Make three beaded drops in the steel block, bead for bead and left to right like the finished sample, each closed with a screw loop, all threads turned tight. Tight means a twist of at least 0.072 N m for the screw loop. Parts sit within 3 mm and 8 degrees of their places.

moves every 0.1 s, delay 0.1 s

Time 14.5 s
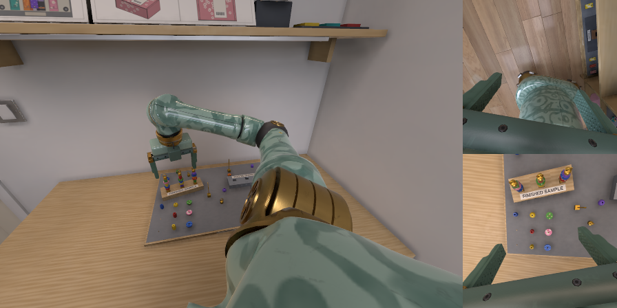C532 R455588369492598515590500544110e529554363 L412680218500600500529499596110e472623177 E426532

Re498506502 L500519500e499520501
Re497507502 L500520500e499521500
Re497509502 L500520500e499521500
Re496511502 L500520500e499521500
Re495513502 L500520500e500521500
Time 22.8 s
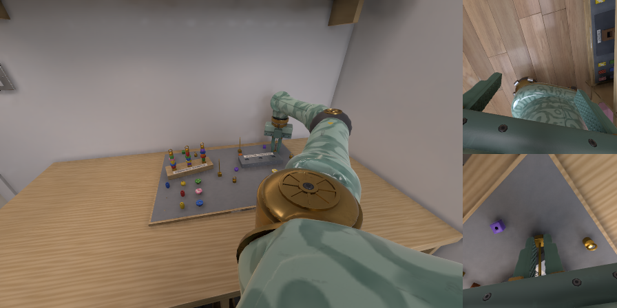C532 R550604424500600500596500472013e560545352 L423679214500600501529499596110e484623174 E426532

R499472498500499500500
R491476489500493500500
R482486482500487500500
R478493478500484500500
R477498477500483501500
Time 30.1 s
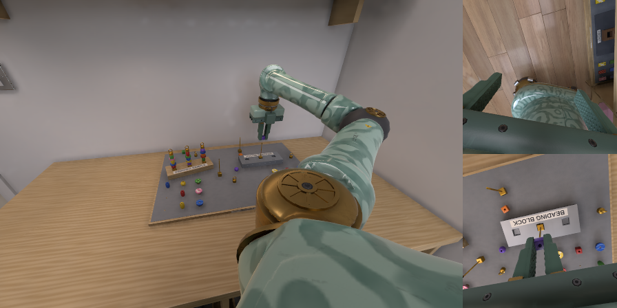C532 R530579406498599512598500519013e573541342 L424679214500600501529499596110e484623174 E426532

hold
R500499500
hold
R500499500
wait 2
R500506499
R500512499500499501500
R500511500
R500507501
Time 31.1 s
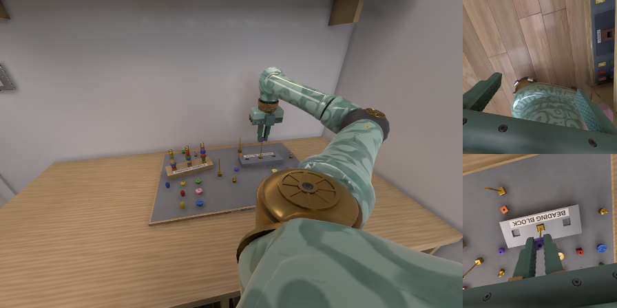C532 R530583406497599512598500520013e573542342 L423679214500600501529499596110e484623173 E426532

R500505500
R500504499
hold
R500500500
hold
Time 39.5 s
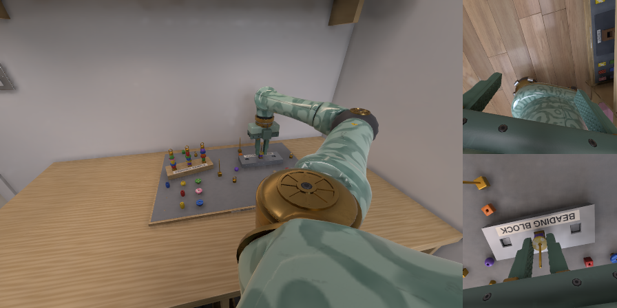C532 R530597406500600500598500520021e570542345 L424679214500600501529499596110e484623174 E426532

hold
R501499500500500500513
hold
hold
hold
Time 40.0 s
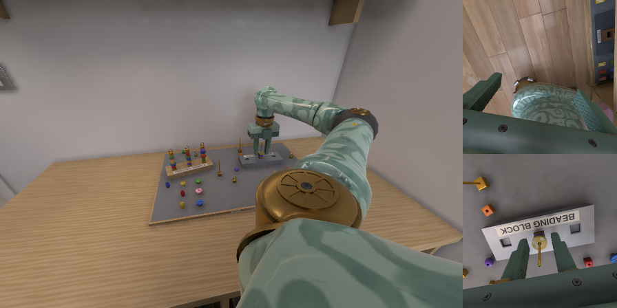C532 R530597406500600500598500520034e570542345 L424679214500600501529499596110e484623174 E426532

R500497499
R500485500
R499470500501500501500e500494500
R496459500502500501500e498490501
R491457500502500500500e494486503
R474471501e484490511
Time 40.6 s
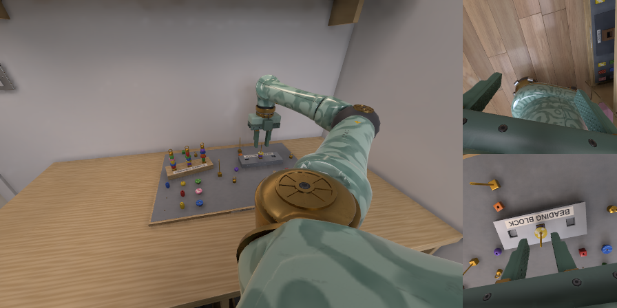C532 R528580406499600502598500520034e569537346 L423679214500600500529499596110e484623174 E426532

R457487501501501500500e477495516
R449496502501502500500e473501518
R449499501501502500500e469503519
R449500501502501500500e467506518
R449500501502501501500
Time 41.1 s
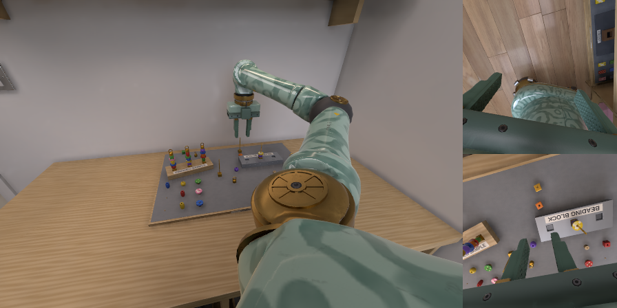C532 R505577407500600504598499518034e553538356 L423679214500600500529500596110e484623174 E426532

R449499502502501501500
R450499502502501500500
R450499501502502501500
R450499501
R450499501502501501500
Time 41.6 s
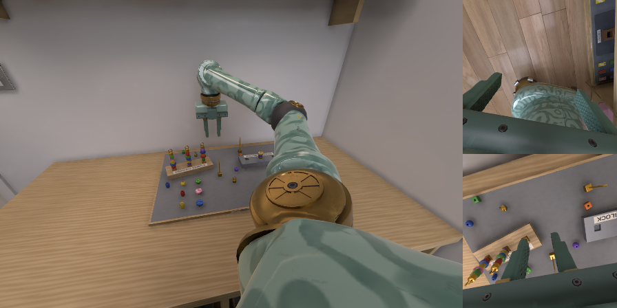C532 R474577408499600507599500515034e529544363 L423679214500600500529500596110e484623174 E426532

R449500501
R449499501502501500500
R450501501502502500500
R453509502
R458519502502501501500
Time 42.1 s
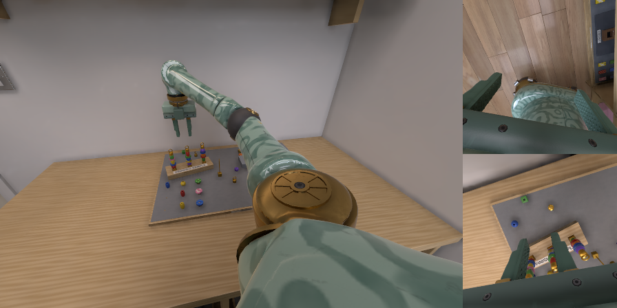C532 R446579409500600508599499512034e499547361 L424679214500600500529500596110e484623174 E426532

R473532501
R488540501
R497538502
R500529501e506510501
R501515500e505504502
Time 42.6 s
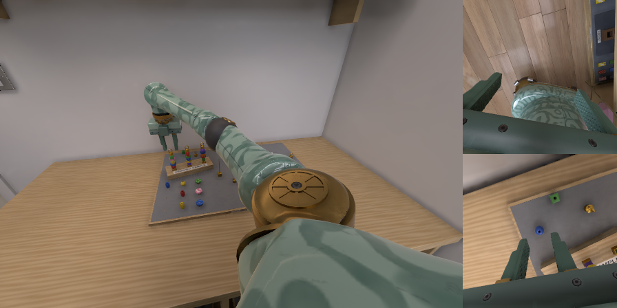C532 R438596409499600510599500512034e494554359 L424679214500600500529499596110e484623173 E426532

R501504500
hold
hold
hold
R500510500
R499521501
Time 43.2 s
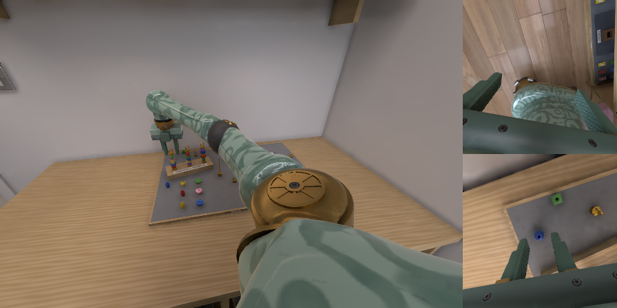C532 R438601410499599510599500512034e495555359 L424679214500600501529499596110e484623174 E426532

R499520501
R500512500
R500505499
hold
hold
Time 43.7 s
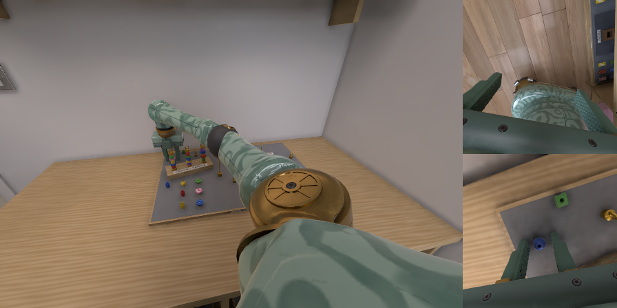C532 R438607410499599510599500512034e494557358 L424679214500600501529499596110e484623174 E426532

R500501499500500500466
hold
hold
hold
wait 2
R500484500
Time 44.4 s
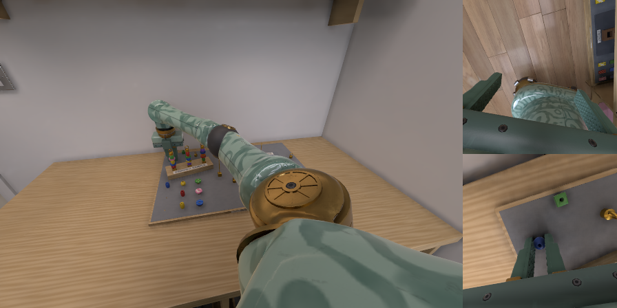C532 R438606410499599510599500512016e495557358 L424679214500600501529499596110e484623174 E426532

R502467500
R509455499
R517451499
R530458499
R541468499
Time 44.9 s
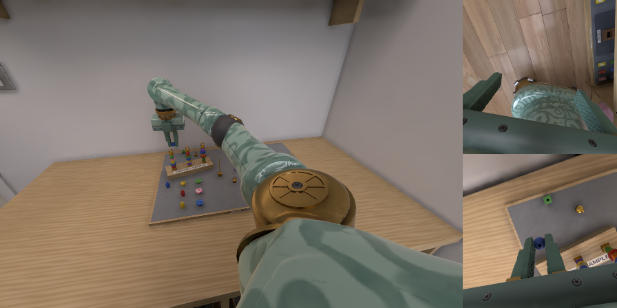C532 R447583409498599511599500512016e502549361 L424679214500600501529499596110e484623174 E426532

R549480498
R554491498
R556497498
R556499497
R555500497
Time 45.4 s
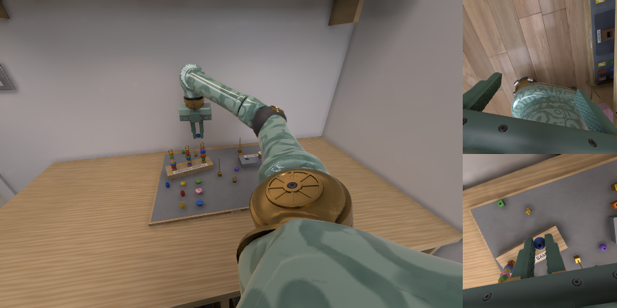C532 R476579408498599511599500512016e532544363 L424679214500600501529499596110e484623173 E426532

R556500497
R556500497e548482484
R556500497
R556501498
R555500498
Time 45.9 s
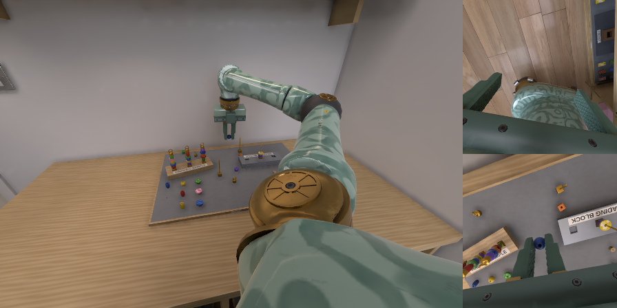C532 R507580407498599511599500512016e558535353 L423679214500600501529499596110e484623173 E426532

R553499498e532497479
R551500498
R543500498
R533499499
R518499499
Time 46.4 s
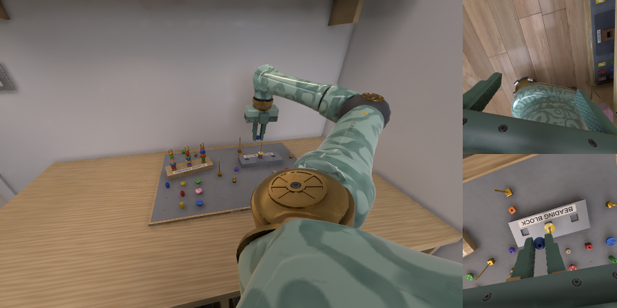C532 R529579406498599510599501512016e572533342 L423679214500600501529499596110e484623174 E426532

R506500500
hold
hold
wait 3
R499499499
hold
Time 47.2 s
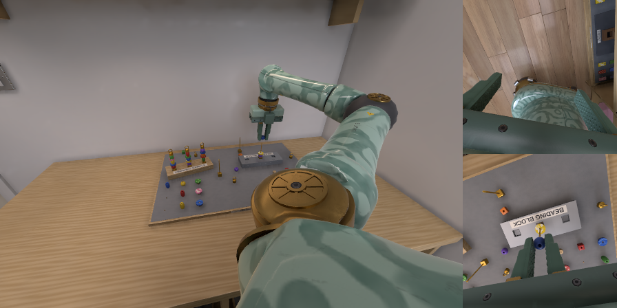C532 R530579406499599510599500512016e573533341 L423679214500600501529499596110e484623173 E426532

hold
hold
R501506500
R501512499
R500511500
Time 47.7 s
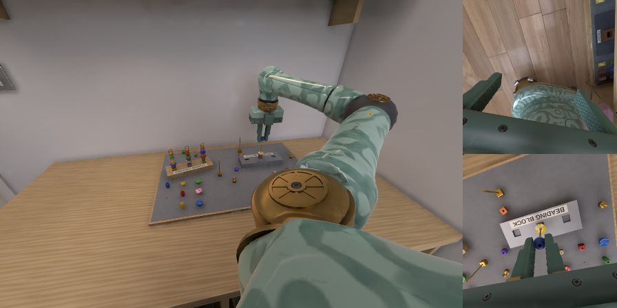C532 R530583406499599510599500512016e573534341 L423679214500600501529499596110e484623173 E426532

R500506500e500506501
R500504500
R500505500
R500511500
R500516499
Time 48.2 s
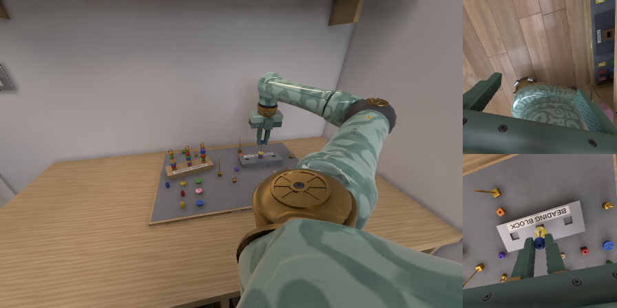C532 R530586406499599510599500512016e573536341 L423679214500600501529499596110e484623174 E426532

R500518500
R500518500
R500513499
R500507499
R501503500
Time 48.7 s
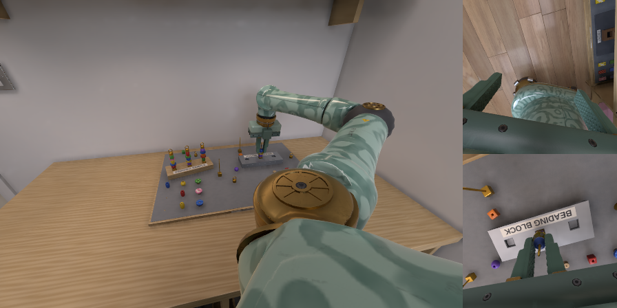C532 R530595406499599510599500512016e574538341 L423679214500600501529499596110e484623174 E426532

hold
hold
R500499499500500500514
hold
hold
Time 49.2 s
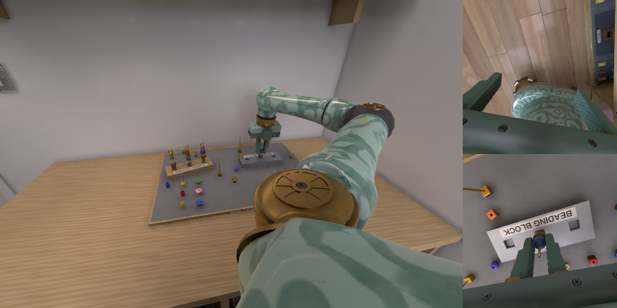C532 R530595406499599510599500512030e574538341 L423679214500600501529499596110e484623174 E426532

hold
R500497500
R500484500499500500500e498499502
R499469498
R491460494498500499500
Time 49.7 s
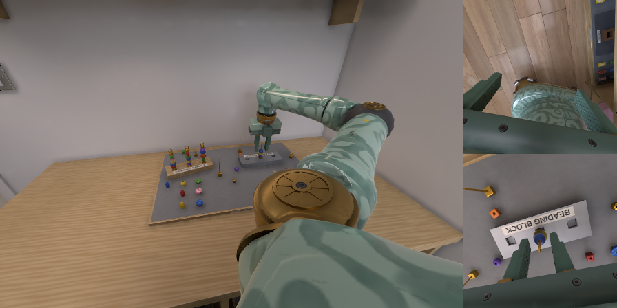C532 R529585405499600509599500512030e573537341 L423679214500600500529499596110e484623173 E426532

R480460488498500499508
R467474481498500500500e489487507
R458488476498500500500e487493509
R454496474498500500500e485495511
R454499473498500500500e482496513
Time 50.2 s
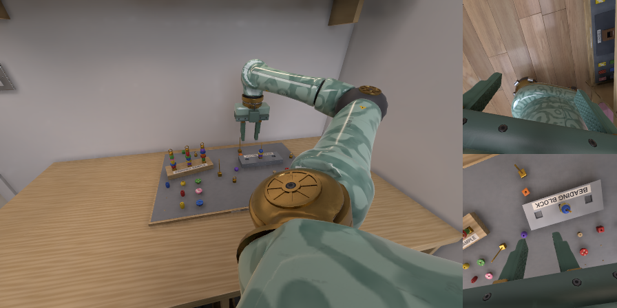C532 R511576395500600506599500512038e567530346 L424679214500600500529499596110e484623174 E426532

R454500473498500500500e479498514
R454500473498500500500e475500516
R453500473497500500500e473505517
R455502474e470510518
R456510475498499501500e470516517
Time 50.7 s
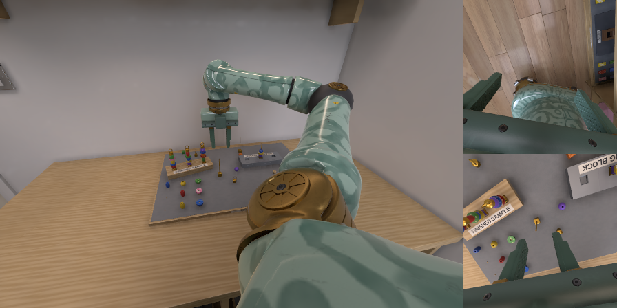C532 R483577379500600502599499512038e553531355 L424679214500600501529499596110e484623174 E426532

R459519477498499501500
R468531482
R479539487
R490537493
R496530498
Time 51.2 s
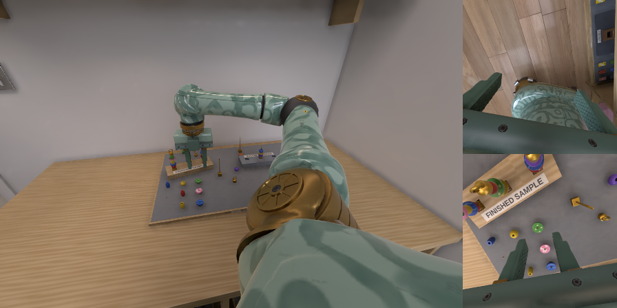C532 R470595372500600500599500512038e542539360 L424679214500600501529499596110e484623174 E426532

R499516500
R501504500
hold
hold
R500510501
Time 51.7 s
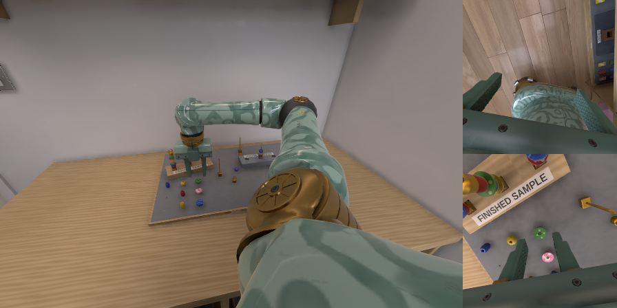C532 R470598372500600500599500512038e542539360 L424679214500600501529499596110e484623174 E426532

R500520501
R500519501
R500512500
R501505500
R501501500
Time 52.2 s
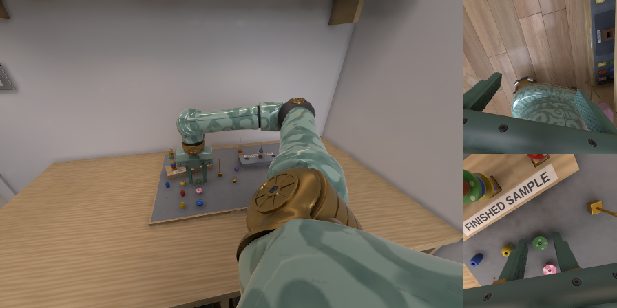C532 R470605372500600500599500512038e541540360 L424679214500600501529499596110e484623174 E426532

hold
R500499499500500500462
hold
R500500500
hold
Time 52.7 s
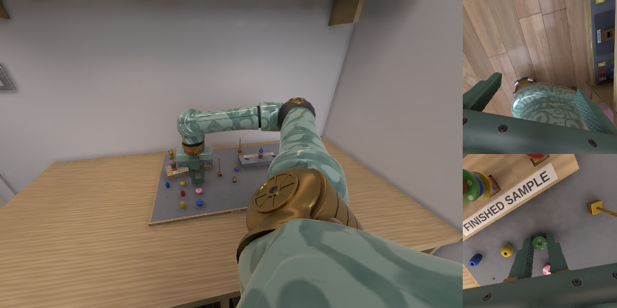C532 R470605373500600500599500512021e541540360 L424679214500600501529499596110e484623174 E426532

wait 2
R501486500
R501471500
R505460501
R510456505
R518459510e512491495
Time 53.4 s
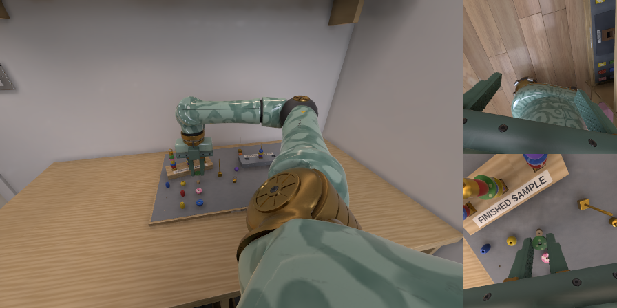C532 R472589374499600500599501512021e544537359 L424679214500600501529499596110e484623174 E426532

R527465515
R534476519
R539485521
R542493523
R543498524e524494486
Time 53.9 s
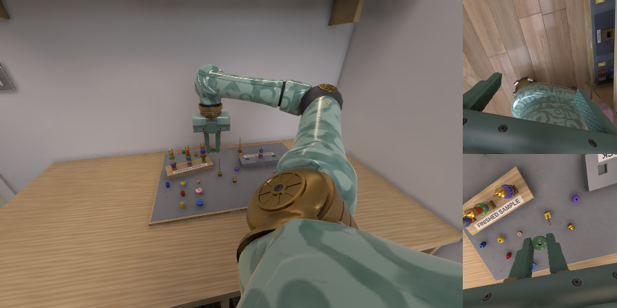C532 R489577383499600500599501512021e557529352 L424679214500600501529499596110e484623174 E426532

R542500524e520499488
R543500524e517499489
R542500523500501499500e515500490
R542499523e512501492
R541499523e510502493
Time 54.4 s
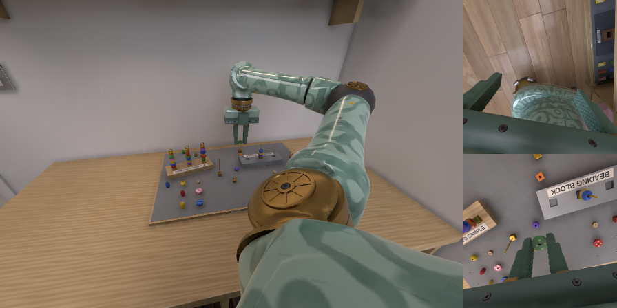C532 R515578397500600500599500512021e566529346 L423679214500600501529499596110e484623174 E426532

R539500522e508502494
R533500518e505503497
R525499513e503504499
R513499507
R504500502
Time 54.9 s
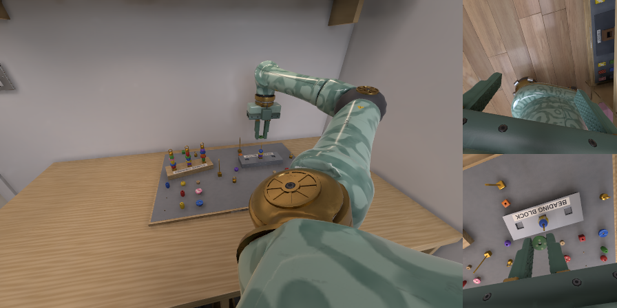C532 R530578406500600500599500512021e569531345 L423679214500600501529499596110e484623173 E426532

hold
hold
R499510499
R499520498
R500517500
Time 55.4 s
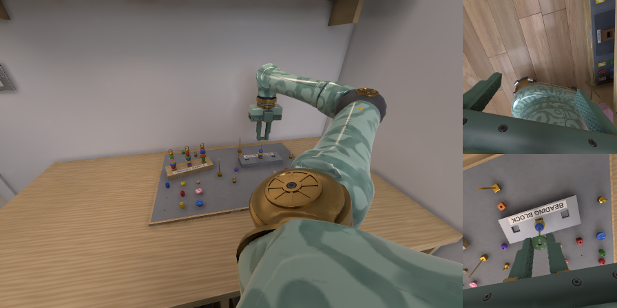C532 R530583406500600500599500511021e569532344 L423679214500600501529499596110e484623173 E426532

R500509501
R500505500
R500505499
R500511499
R501516500
